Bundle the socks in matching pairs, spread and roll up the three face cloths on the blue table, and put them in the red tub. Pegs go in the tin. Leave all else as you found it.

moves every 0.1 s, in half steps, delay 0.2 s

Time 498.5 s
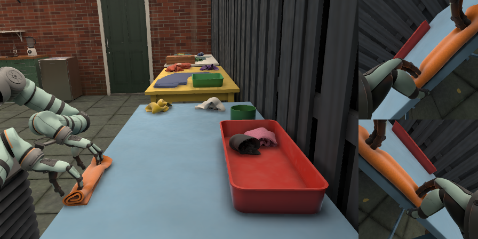C516 R421600425528596498596471496041t513513604i517567605m503567605e383585355 L423600466529596499404529505042t512487604i518433605m503433605e391585540

R482510501499500473500i500495499m500496500 L483508500499500473500
R482508501499500476500 L482508501499500476500i500504500m500504500
R483506500500500480500 L483508500499502482500i500505500
R487506501500500486500m500496499 L487506501499502487500m500504500
R490504501500500492500i500496500 L490504501500500492500
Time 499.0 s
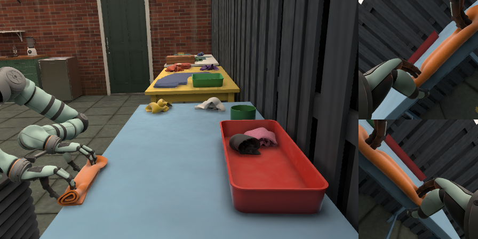C516 R417602426552585497585448496041t513513604i518566605m503567606e381586354 L420602467553585498415553504042t512487604i518434605m503433605e389586542

hold
R497502500 L497502500500500500500
L499502499500500500500m500504499
Ri500497500
Rt500503500i500496500m500495499 Lt500497500i500505500m500505499
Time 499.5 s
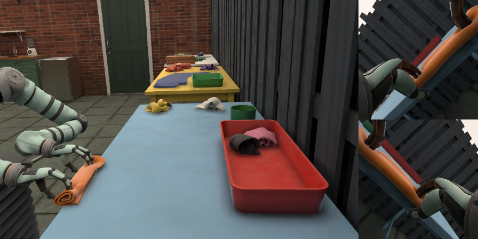C516 R416602426559581497581441496040t513513604i518565605m503565605e380587354 L418602467559580497420559504041t512487604i518435606m503434606e388586542

R500500500t500508500i500491500m500491500 L500500500t500492500i500509500m500501500
R503498500t500512500i500488500m500488500 L503498500t500488500i500513500
R503498500t500511500i500487500m500501500 L503498500t500489500i500501499
R503498500t500510500i500501499m500503499 L503498500t500492500i500502499
R503498500t500502499i500494498m500494498 L503498500t501498499i499509498m500503500
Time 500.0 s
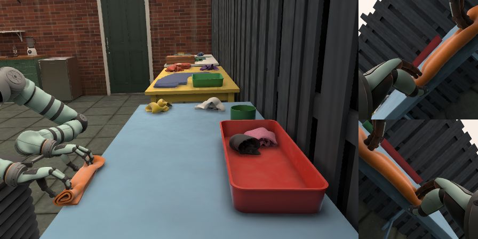C516 R416601426559581497581441496024t513523604i518559606m503561606e381587354 L419602467560580497420560504027t512477605i518439606m503436605e388586542

R504498499t500499500i500495499m500497500 L504496499t501496498i499513498m500505499
R504498499t500502500i500499500m500492500 L506496500t501492497i499515497m500506499
R503496500t500502500i500501500m500490500 L503496500
R503496500t500503500m500495500 L503496500
R506496500m500494500 L503496500i500509498m500502500
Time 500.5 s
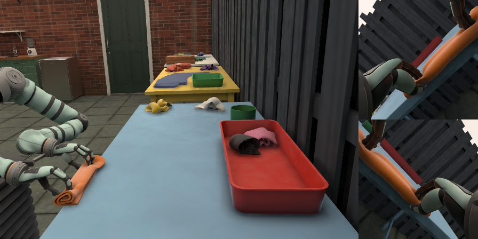C516 R417601426559581497581441496018t513527604i518557605m504557605e381586354 L420601466559580497420560504016t514471603i517445605m504441604e389585542

Rt500503499i500497500m500498499 L503496500t500495499m500502500
R503496500t501508498i500493499m500497499 L504496501i500508498
R504496499t501512496i499491498m500496498 L506496500t500494498i500508498m500502500
R506496500 L506496500t500493498i500508498m500502500
Ri500494498e511490500 Li500508498
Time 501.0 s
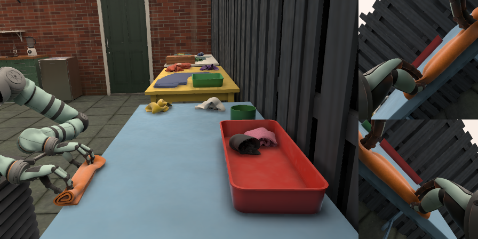C516 R418600426559581497581441496011t513530604i518555605m504553605e382586354 L421600466559581497420559504012t514471603i517449605m504443604e389585542

Rm500497499 L500498500m500502500
Lt500492498i500508498
hold
Li499509497m500502499
Rm500497499
Lt499492497
Lm500502500
R500496500 L500496500
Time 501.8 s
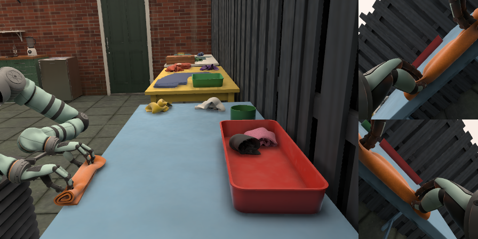C516 R419600426558581497581441496006t514533603i518553604m503552605e383585354 L421600466559580497420559504011t514470603i517450605m504445604e390585542

R500486500 L501486501
R503474500 L504474501500500503500e510492499
R507458499500498503500i499495499 L507458501e511492494
R513446499 L511446500500498503500e510496490
R516444499500500503500 L514444494500500506500e482530479
R518446499t500506498 L517444494e412596449
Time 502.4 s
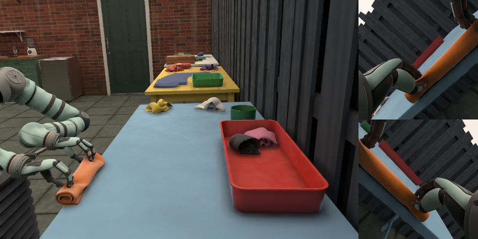C516 R420594425557582497582442496004t514534602i518552604m503550604e384584354 L422594467558581497419558504009t514470603i517450605m504446604e391584541

R521446499500500503500 L523446500501500501500e387614418
R533438498500500503500 L534440506501498501500t500492498e445562414
R548428497500500503500i500495498m500498499 L547430501501498501500e517510426
R558426498500500506500 L558426498500498503500e554484435
R561428498500500506500 L564426498500500503500t500491497i500509497m500502499
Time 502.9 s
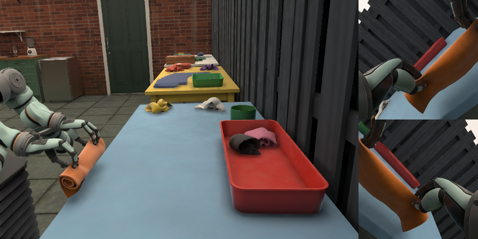C516 R428577425554584497584445496004t513535602i517552605m503550604e391579358 L430577466553585498415553504009t514470603i517450605m504446604e378602521

R561430498500500503500i500495499m500498500 L562428497500500503500
R559430497500500503500 L561432496500500503500e571448472
R561434496500500503500 L561434496500500503500e574438491
R562438497500500503500t501507498 L564436498e562440491
R565440497500500503500m500498499 L566438498500500500500e555440493
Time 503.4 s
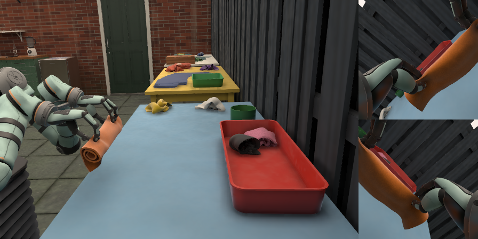C516 R446559424550587497587450496003t513534602i518551605m503550604e401565361 L448559465549587498413549504009t514470603i518451605m504447604e396590508

R568442497501500501500i500495498 L568442497500500503500e552438496
R571444497501500501500 L571442497e545440491
R572446496 L574444497500500500500e541438496
R575448496500500500500 L574448497500500500500e541432504
R576452497500500503500 L576450497499500501500e537428508
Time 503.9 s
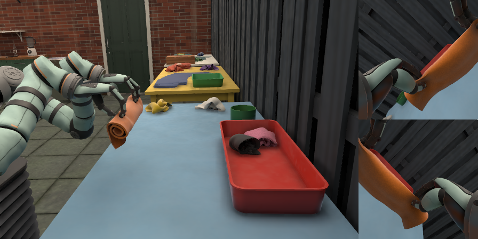C516 R465544423546589498589454496003t513535603i518551604m503549604e408551363 L468544464546589498411546505009t514470604i518451605m504447604e409574504

R568460497 L569456498499500501500m500501500e530434507
R558466496500500500500 L559464500e524444507
R545474497 L545474500
R533482498 L531480500500500500500
R516490499 L517488500
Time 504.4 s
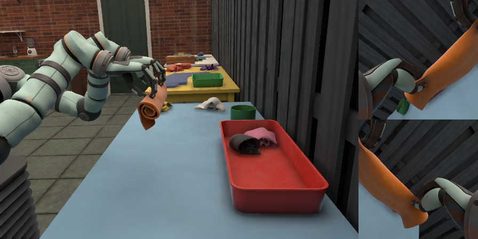C516 R483534423543590498590457496003t513535603i518551604m503549604e411541368 L485534463543590498410543504009t514470604i518451605m504447604e416560505

hold
R499498499 L497496500500500497500
hold
hold
hold
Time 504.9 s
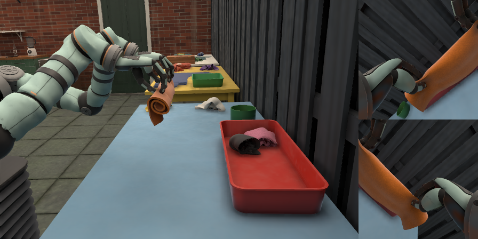C516 R488531422544590498590456496003t513535603i518551604m503549604e412539370 L490532463544590498410544504009t514470604i518451605m504447604e417556505

hold
hold
B501500500
B509500500
B522499500
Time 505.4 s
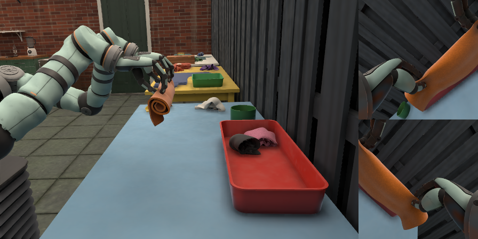C516 R488531422544590498590456496003t513535603i518551604m503549604e412539370 L490532463544590498410544504009t514470604i518451605m504447604e417556505

B534499501
B542499501
B547498501
B548498501
B544499501
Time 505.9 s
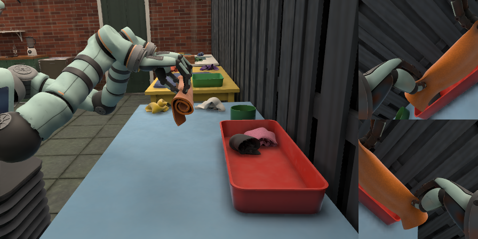C516 R508532421544590498590456496003t513535603i518551604m503549604e431539368 L510532462543590498410544504009t514470604i518451605m504447604e436555504

B535499501
B524499500
B511500500
hold
hold
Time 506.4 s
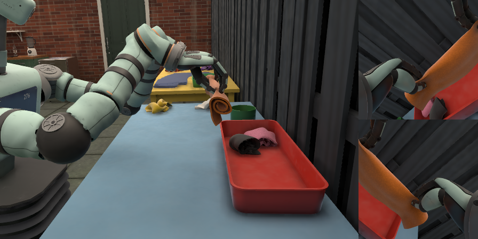C516 R524532420544590498590456496003t513535603i518551604m503549604e447539367 L526532461544590498410544504009t514470604i518451605m504447604e452556503

hold
hold
hold
hold
R494494500500500500500
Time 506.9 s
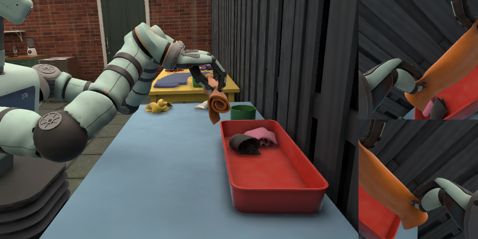C516 R523532420544590498590456496003t513535603i518551604m503549604e447539367 L525532461544590498410544504009t514470604i518451605m504447604e452556503

hold
hold
hold
hold
hold
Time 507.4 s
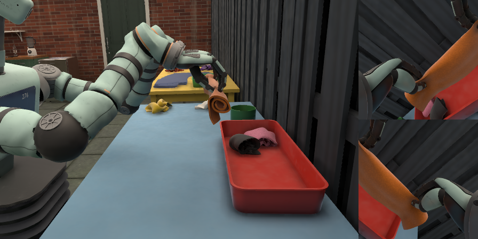C516 R523531420544590498590456496003t513535603i518551604m503549604e447539367 L525532461544590498410544504009t514470604i518451605m504447604e452556503

hold
R497506500e504518507 L497506500e501514490
R500522500e510546513 L500522500e503538477
R503540500500500503500e517568517 L503538500e508558469
R503550500e520580517 L503548500500500503500e511568466
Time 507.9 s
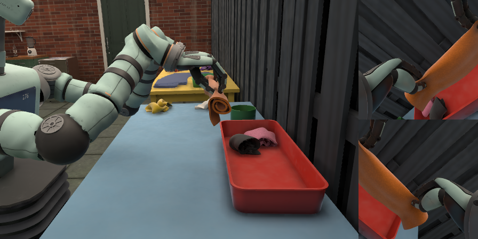C516 R523533420544590498590456496003t513535603i518551604m503549604e448541368 L525533461544590498410544504009t514470604i518451605m504447604e452557502

R503556500e520588517 L503556500e510576465
R499550501e520582517 L499550499e508572466
R496538501e520572517 L494540500e511562469
R494532500e520566517 L496534501e513556470
R496534501e521564515 L497534500e513554470
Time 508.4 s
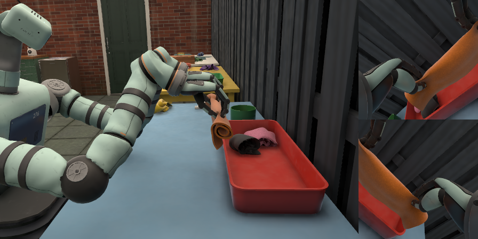C516 R525549420543591498590457496003t513535603i518551604m503549604e453562372 L527549461542591498410542504009t514470604i518451605m504447604e454576493

R499536501e521564518 L497534500e514554469
R497536500e523568523 L497534500e514554466
R496534501e523570528 L496534501e513554462
R504504499e499498496 L503500500
hold
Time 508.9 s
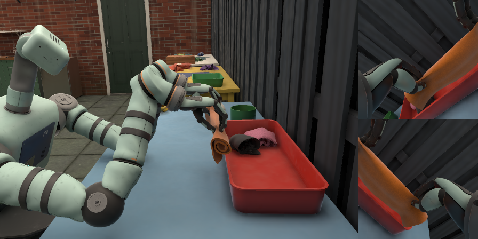C516 R522552421545589498589455497003t513535603i518551604m503549604e459579379 L526556462543590497410543504009t514470604i518451605m504447604e457591483

L500500497500500500500
hold
hold
hold
hold
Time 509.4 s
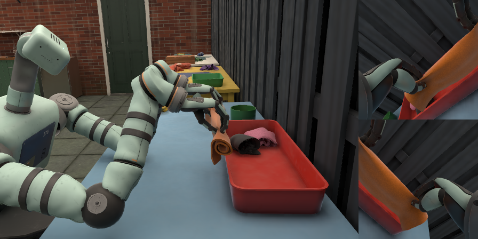C516 R524557420543590498590457496003t513535603i518551604m503549604e458580377 L526557461543590498410543504009t514470604i518451605m504447604e457591484

hold
hold
hold
hold
hold
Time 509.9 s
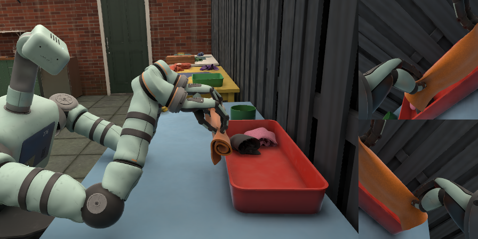C516 R524558420543590498590457496003t513535603i518551604m503549604e458580377 L526557461543590498410543504009t514470604i518451605m504447604e457591484

hold
hold
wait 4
Le514494542
L497496503e526484582
L499498501
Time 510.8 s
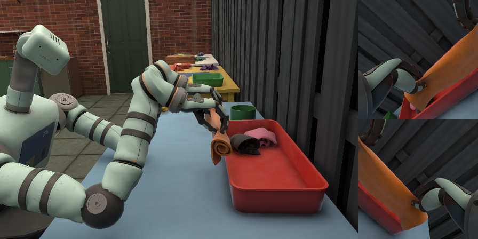C516 R524558420543590498590457496003t513535603i518551604m503549604e458580377 L527557461543590498410543504009t514470604i518451605m504447604e457591484

hold
hold
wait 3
Re501490487
R497496503e501466462
Re500446443
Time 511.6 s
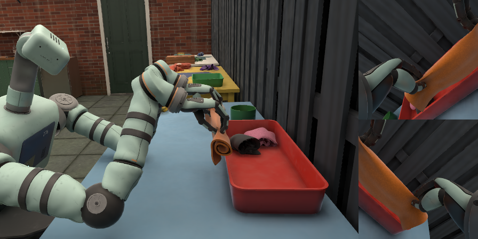C516 R524558420543590498590457496003t513535603i518551604m503549604e458580377 L526557461543590498410543504009t514470604i518451605m504447604e457591484

Re497434441
Re493428445
Re490426453
Re489434466
R497496500
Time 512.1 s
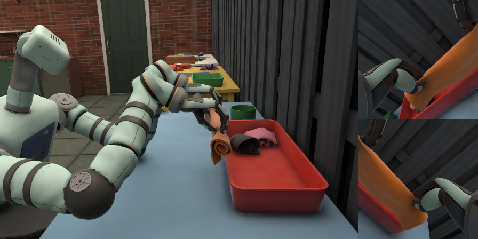C516 R524558420543590497590457496003t513535603i518551604m503549604e457561361 L526557461543590498410543504009t514470604i518451605m504447604e457591484

hold
hold
hold
hold
hold
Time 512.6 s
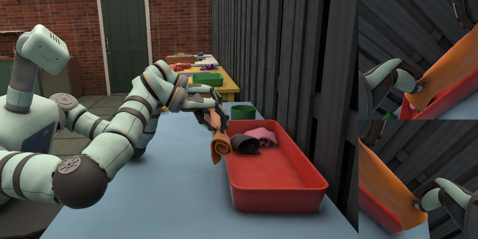C516 R524558420543590498590457496003t513535603i518551604m503549604e456557359 L527557461543590498410543504009t514470604i518451605m504447604e457591484

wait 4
R497492500 L497492500
R494476500500500497500e497498508 L494476500e487484476
R492456500e492492517 L493456501500500497500e469462458
R490444501e486486525 L490444501e462446462
R493450501e485488530 L493448501e463442469
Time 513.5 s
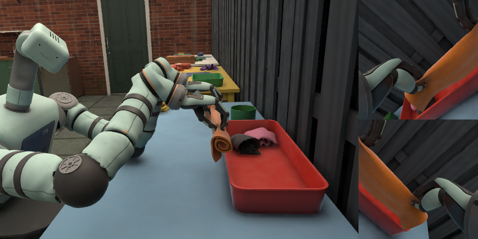C516 R525554420544590498590456496003t513535603i518551604m503549604e456556359 L527554461543590497410543504009t514470604i518451605m504447604e456589481

R499464501e485496530 L499464501e466448475
R506482500e486508531 L506482500e469460480
R507502501499500501500e492526531 L507502501500500503500e479480482
R503508500e500524520 Le491496489
R500502500
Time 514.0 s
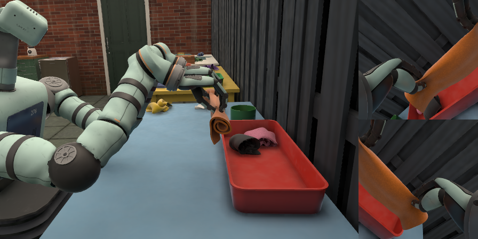C516 R524544420543590498590457497003t513535603i518551604m503549604e452554367 L526543461544590497410544504009t514470604i518451605m504447604e446574472

hold
hold
hold
hold
hold
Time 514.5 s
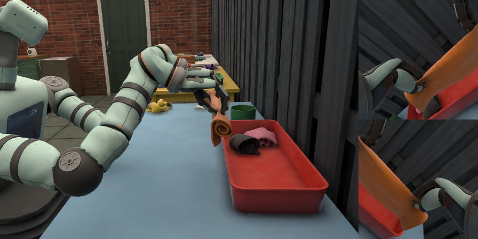C516 R525545420543590498590457497003t513535603i518551604m503549604e451557369 L526545461543590498410543504009t514470604i518451605m504447604e445574470

L499498501
hold
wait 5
L497494500
L497482497
L499456490500502500500e521468515
